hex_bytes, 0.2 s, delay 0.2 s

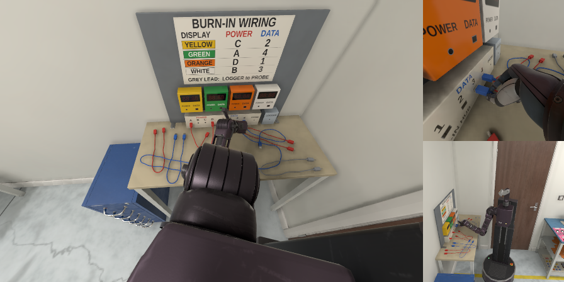R 146 562 546, -4 77 64, 100 0 7, 0, tips 11 31 104, 13 48 106, 5 37 56, -8 34 50, -18 34 45. Base. Head -78 52. Camera 605, 0 79 61, 100 0 0

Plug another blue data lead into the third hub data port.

8027FE808800800800FFF7FF7F38078098128047FF7FF80F8007FE8117FF7FF80F800800800800800
